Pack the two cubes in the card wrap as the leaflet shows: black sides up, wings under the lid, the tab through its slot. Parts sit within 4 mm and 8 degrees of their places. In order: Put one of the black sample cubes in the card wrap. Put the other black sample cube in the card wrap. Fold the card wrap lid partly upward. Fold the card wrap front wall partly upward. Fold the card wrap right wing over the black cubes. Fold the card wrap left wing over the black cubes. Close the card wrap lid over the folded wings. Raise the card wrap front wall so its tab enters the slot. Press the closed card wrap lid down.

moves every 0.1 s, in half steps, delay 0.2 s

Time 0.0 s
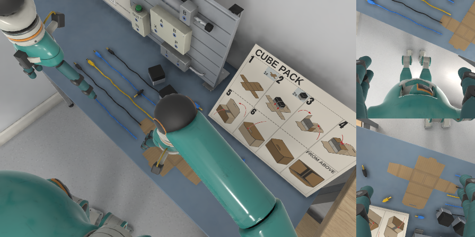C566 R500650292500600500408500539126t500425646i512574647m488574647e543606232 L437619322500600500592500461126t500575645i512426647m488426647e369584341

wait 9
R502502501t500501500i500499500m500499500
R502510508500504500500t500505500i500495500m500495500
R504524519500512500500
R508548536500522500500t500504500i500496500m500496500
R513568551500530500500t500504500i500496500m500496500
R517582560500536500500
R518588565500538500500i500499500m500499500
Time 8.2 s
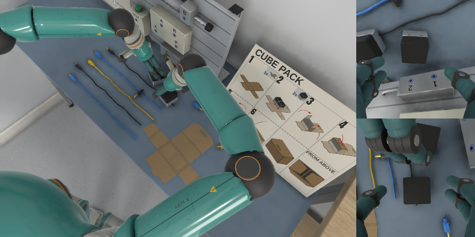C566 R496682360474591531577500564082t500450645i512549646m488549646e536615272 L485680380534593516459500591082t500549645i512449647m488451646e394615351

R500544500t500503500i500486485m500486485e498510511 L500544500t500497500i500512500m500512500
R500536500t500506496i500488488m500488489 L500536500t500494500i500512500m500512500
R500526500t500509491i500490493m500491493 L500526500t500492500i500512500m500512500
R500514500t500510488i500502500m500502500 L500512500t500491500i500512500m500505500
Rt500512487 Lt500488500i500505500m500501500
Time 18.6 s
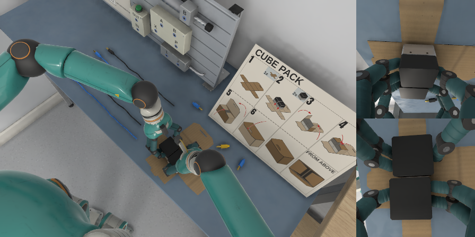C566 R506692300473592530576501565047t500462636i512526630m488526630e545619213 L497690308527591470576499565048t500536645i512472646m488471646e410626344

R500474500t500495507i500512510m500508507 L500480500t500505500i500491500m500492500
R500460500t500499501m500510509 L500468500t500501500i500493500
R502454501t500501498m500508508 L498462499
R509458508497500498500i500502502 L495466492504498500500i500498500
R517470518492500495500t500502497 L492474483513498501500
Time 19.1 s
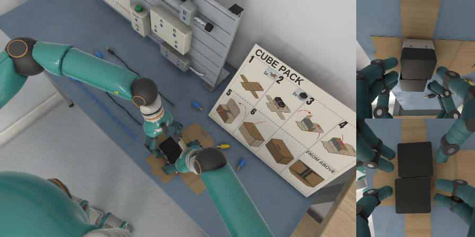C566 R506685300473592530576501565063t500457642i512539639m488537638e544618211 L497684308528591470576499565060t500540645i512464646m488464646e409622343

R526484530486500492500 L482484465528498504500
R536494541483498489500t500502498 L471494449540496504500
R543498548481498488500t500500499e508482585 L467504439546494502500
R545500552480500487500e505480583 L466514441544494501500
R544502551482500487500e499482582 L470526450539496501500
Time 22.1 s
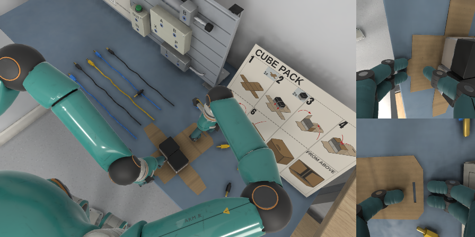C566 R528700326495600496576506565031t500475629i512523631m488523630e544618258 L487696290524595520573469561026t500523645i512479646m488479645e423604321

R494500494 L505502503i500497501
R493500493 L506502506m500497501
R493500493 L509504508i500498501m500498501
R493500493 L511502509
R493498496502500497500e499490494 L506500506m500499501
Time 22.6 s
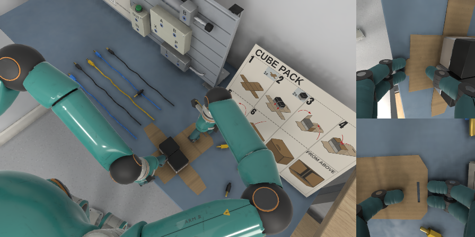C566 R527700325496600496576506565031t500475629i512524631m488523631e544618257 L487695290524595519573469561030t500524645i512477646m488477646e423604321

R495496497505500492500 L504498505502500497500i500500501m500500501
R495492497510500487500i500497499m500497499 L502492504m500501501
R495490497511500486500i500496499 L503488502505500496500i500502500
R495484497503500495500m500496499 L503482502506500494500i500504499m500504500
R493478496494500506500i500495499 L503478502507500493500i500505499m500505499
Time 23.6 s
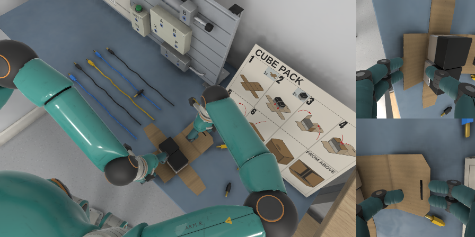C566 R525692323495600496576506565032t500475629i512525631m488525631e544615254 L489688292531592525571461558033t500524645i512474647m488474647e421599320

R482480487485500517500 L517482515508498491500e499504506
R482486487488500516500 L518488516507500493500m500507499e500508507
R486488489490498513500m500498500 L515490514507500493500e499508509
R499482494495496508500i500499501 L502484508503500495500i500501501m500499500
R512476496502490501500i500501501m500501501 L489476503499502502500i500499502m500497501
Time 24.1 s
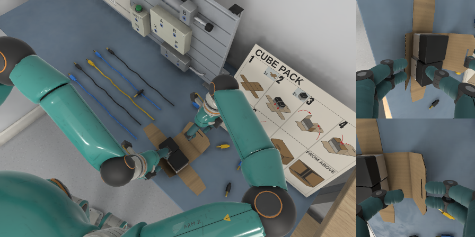C566 R521685320481597485574524563027t500475629i512519629m488519629e543614256 L492682294537588531568452556025t500524645i512482644m488481646e420600322

R521472482510478499500i500503501m500503501 L484472507496518510500i500497502m500497501
R526476462514464500500i500504501m500504501 L484474514496536518500i500496501m500497501
R532486449517454499500m500503501 L482480524496550521500
R530494444517448499500 L479488534495556520500m500498500
R521502440518440497500 L475498551494564517500
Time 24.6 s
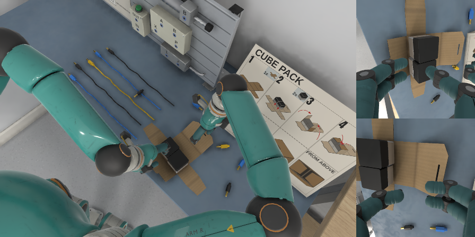C566 R526679314483598487559520578029t500475629i512522630m488522630e545613245 L489676296535591522580459543028t500524645i512479647m488479647e413599330

R509508437519432496500 L478504566495572516500i500499500
R501512434521428497500 L480508570495578516500
R495516433521428497500 L483512569493578515500
R490520437517432496500 L486518564495572508500
R488524440510436495500 L489524559496566500500
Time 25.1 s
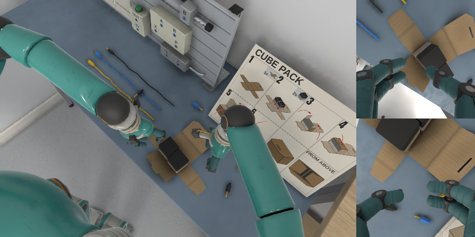C566 R530681297491600498502502600030t500476629i512523630m488523630e546616221 L483677312526596497595474485030t500524645i512477647m488477647e400612346

R482530442508438495500e485516437 L489530555497564493500
R479536442506438494500e484518443 L492534551498562492500
R482530453506450494500 L495532539497550493500
R486524465503464495500 L496524528498536496500
R493514481501480498500 L499514516499520497500
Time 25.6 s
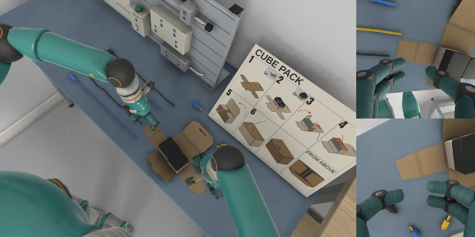C566 R526689281495600504445494584030t500476629i512523630m488523630e542620204 L480684326521596479570470435030t500524645i512477647m488477647e394626353

L500504504500508500500
hold
hold
R499524494t500504500i500498500m500498500 L506522501
R500544488t500503500i500499500m500499500 L511542505
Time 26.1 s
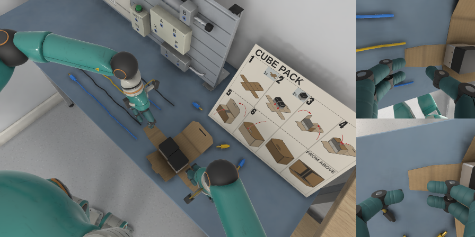C566 R525691278496600505435494576030t500476629i512523630m488523630e541620202 L479686329519595476561469427030t500524645i512477647m488477647e394628353

R501544491t500507498i500496499m500496499 L510544504500498500500e508518498
R499532497t500501500i500499500m500499500 L504530500e503508499
R498518499t500505498i500496499m500496499 L500516500
R499508502t500499501i500499501m500499501 L500508500
Rt500502499i500497499m500497499 L501504498
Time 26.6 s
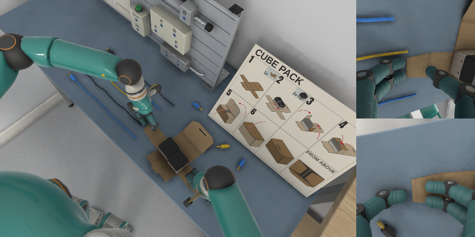C566 R525700276496600504435494576023t500481628i512520630m488520630e541620203 L481695329520595476561469427030t500524645i512477647m488477647e396632353

R498502503t500505498i500494498m500494498 L503502495
R495502508t500498502i500501501m500501501 L505502492
R491502511 L508502491
R491500511m500504503 L508502491
R492502509t500497502m500503502 L508502491
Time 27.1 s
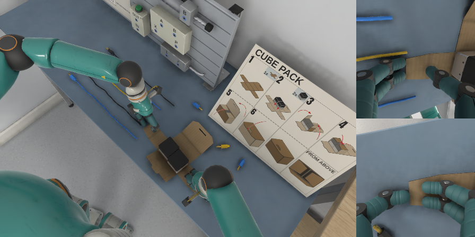C566 R524701277496600504435494576016t500483628i512516629m488516629e542620205 L482695328520595476561469427030t500524645i512477646m488477646e397632352

R496502507495500497500 L506500494
R497500505491500492500t500501501m500502501 L503496495
R498498503486500489500 L502494497
R498494503486500489500t500503500 L502490497i500503500m500503500
R498488503498500499500 L503486495
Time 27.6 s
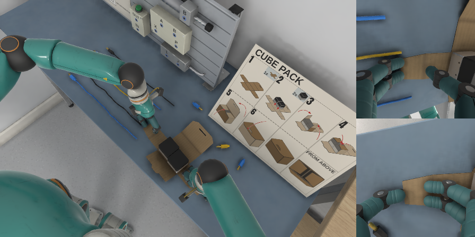C566 R523700279501600499435501576025t500477631i512519630m488518630e544619211 L483695327519595477561470427032t500524645i512475647m488475647e398632352

R497482505514500511500t500504498 L504482493i500504499m500504499
R497478505526500519500t500505498m500500499 L507478493i500505499m500505499
R495478508528500522500t500506497m500499499 L509478489
R492478509527500521500 L510482487i500506498m500506498
R493480512523500519500t500508496e480518452 L508486486i500507498m500507498
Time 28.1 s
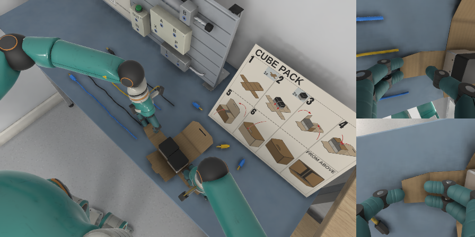C566 R522696279494600507436491576026t500476632i512519630m488520631e541620202 L483690327519595477561470427033t500524645i512474647m488474647e399629351

R497482505514498511500 L501486498m500507498
R503486495t500508497 L491488511i500506499m500506499
R512500484498500499500t500500501 L481502523498500496500i500503500
R513516482495500497500t500497502 L480516525498500496500i500499501m500498501
R510530487491500492500t500496502 L486530519495500497500i500496501m500496501
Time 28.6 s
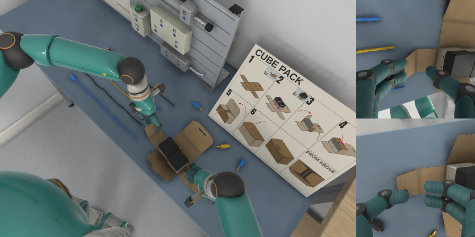C566 R522691279484597519437475574018t500484627i512519630m488519630e537623194 L483687327520595476561469427026t500524645i512481645m488481645e396628352

R506534494487500490500 L494534510493500496500
R501522498491500492500 L497524505
R500508500 L499508502
hold
hold
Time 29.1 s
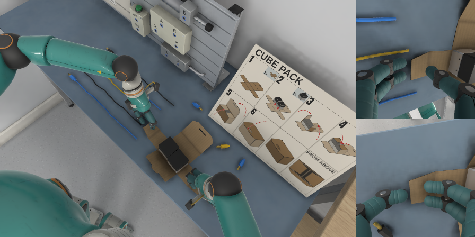C566 R524698277490599512436485575022t500480629i512519630m488519630e539621197 L480693330523593473560464428029t500524645i512478646m488478646e393633354

R496508507498500499500t500496500i500504500m500504500 L501506494498500499500
R493514512495500497500 L503510488497500498500
R489512514 L508506484
R487502518 L510500480499500497500
R484496518507500507500 L500498469499500494500
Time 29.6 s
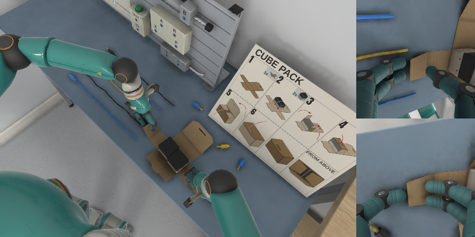C566 R523700279492599510436487575028t500477629i512522631m488522631e541620202 L481694328524593471560463429029t500524645i512477646m488478646e393634354

R485490521517500515500 L487498461500498493500
R490480515525504528500 L487494468503494488500
R495472511528506539500e475520442 L492486479507492481500
R500462514526508542500 L498478485511490479500
R499452521521508539500 L504468486512486477500
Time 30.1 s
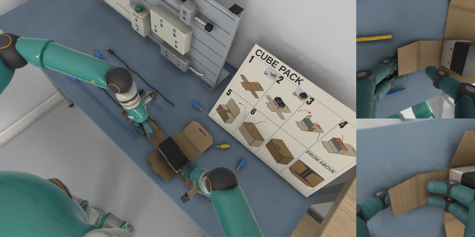C566 R519697283477595522440468574030t500476629i512523631m488523631e538622196 L480693320532591473558459430029t500524645i512477646m488478646e388633356

R488446530508508533500 L511458479512484477500
R477444540496506528500 L520452468514484478500
R467454553491504522500 L529458461513482480500
R463468559489504517500 L534470457513482482500e542468479
R467484553488504511500 L536480454512482484500e553474472
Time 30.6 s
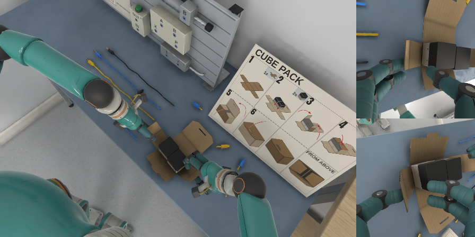C566 R515683291451581532460446574030t500476629i512523631m488523631e541622200 L483683314553584490559455432030t500524645i512477647m488478646e388624355

R475496536489502507500 L535486451510482487500
R482506524489502503500 L529494461510482492500
R489510517488502500500 L520500475509484494500
R493514512489500498500 L515504483510486495500
R496514507490498496500 L511506486511486497500
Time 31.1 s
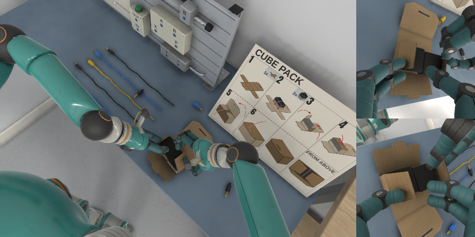C566 R508680302446581524466452581030t500476629i512523631m488523631e545618215 L492679303562578508564455438030t500524645i512477647m488477646e402620347

R496510502493498496500 L511508486513486501500
R500504500497500498500 L511510486516488505500
L510516485525492513500
Rt500499500 L509522482532494517500
L508520484532494517500
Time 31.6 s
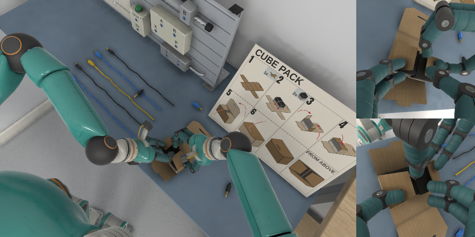C566 R507683303448583519464459584030t500476629i512523631m488523631e546618219 L496681300559577526572464441030t500524645i512477647m488477646e415618338

L505516492525496516500
L502510497514498508500
R500498500
R507486500502498497500
R520474503503494492500
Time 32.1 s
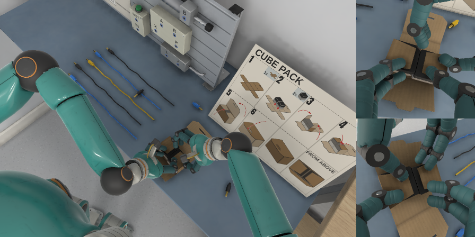C566 R507683303448583519464458583030t500476629i512523631m488523631e546618219 L497685298548576544577487438030t500524645i512477646m488477646e424616327

R534478517501490484500
R552488534501486475500
R569494552502482466500
R580498564500480462500
R572502559495486466500e498478579
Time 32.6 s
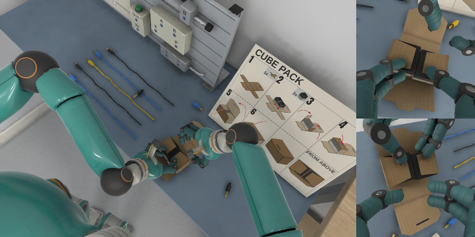C566 R516678308459590517451463579031t500476629i512523631m488523631e546615226 L497685298548576544577486438030t500524645i512477646m488477646e424616327

R556506549490492470500
R546510543485496472500 Lt500500501
R538518538483500475500
R529518530486502482500
R518514521490502486500
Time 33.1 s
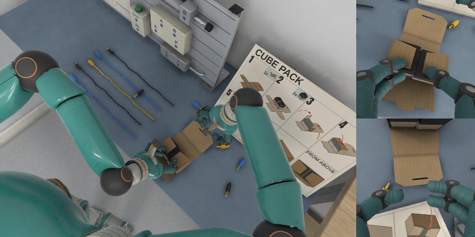C566 R533680323485599505435486575031t500475629i512523631m488523631e544611247 L497685298548576544577486438030t500524646i512477646m488477646e424616327

R508508510495500492500
Li500499501
hold
hold
hold
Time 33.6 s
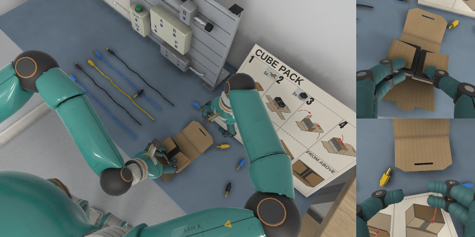C566 R536683326493600499435496576031t500475629i512523631m488523631e543611252 L497685298549576544577486438030t500524646i512477647m488477646e424616327

R502500501
R502522504498500499500 Lt500500499
R501560510497500498500e498512527 Li500501499
R499578513498500496500e496514533
R498568511498500496500
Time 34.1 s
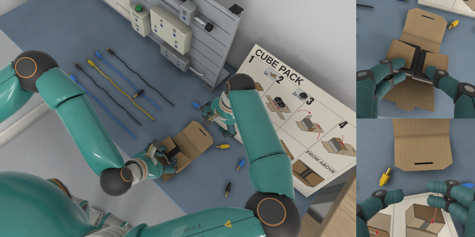C566 R536686327494600499435497576031t500475629i512523631m488523631e543612255 L497685298548576544577486438030t500524646i512476647m488477646e424616327

R493540503496502500500
R485510493494502506500
R481484486492500509500
R479470480491500511500 Li500499500
R478462479490500513500
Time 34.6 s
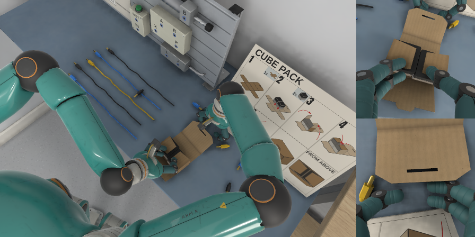C566 R534697327493600494436500576031t500475629i512523631m488523631e542615259 L497685298548576544577486438030t500524645i512478646m488477646e424616327

R474458477489500514500 Lt500500501
R469454474488498516500
R462452467483498520500
R454456460481500523500i500499500
R448464456481500523500e500492488
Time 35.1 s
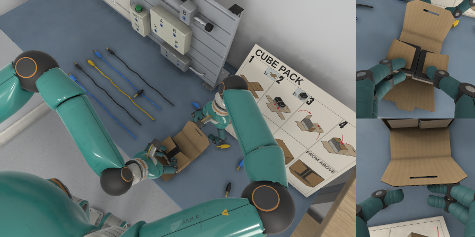C566 R526686320481597483435500576031t500475629i512523631m488523631e542612256 L497685298549576544577486438030t500524646i512477646m488477646e424616327

R444472451484500523500e502492482
R442482450486500519500e504496479
R445494452490500513500
R453506459494500506500
R465512469 L500504500
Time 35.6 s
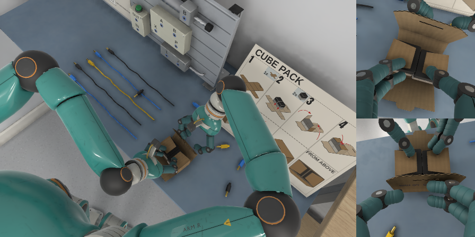C566 R512678307463588469435500576030t500475629i512523630m488523631e543611251 L497685298549576544577486438030t500524646i512477646m488477646e424616327

R478514482 L499504497
R487512490 L495502492498502503500
R493510493 L487500487494504506500
R493510496i500501500 L477496481489508510500
R493508496 L465492473483512516500
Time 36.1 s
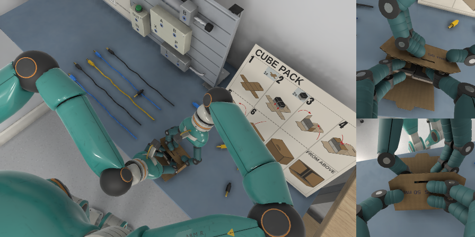C566 R504681300462587467435500576030t500475629i512522630m488523631e544612248 L496684297548577543577486438030t500524646i512477646m488477646e423615327

R493506496i500501501 L457490471480516521500e478492524
R496506495 L449496468476518523500e472494530
R496506495 L451508472476520520500
Rm500500501 L461522480477520518500
L473528490478518517500
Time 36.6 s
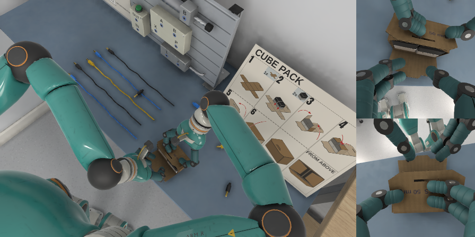C566 R503683299462587468435500576031t500475629i512523631m488523630e544613248 L485684289539589522570487430030t500524646i512477646m488477646e417615335

R500502500i500500499 L488534500481512512500
L500534507483508508500
L502530508487508506500
Rm500501501 L501520506491504504500
hold
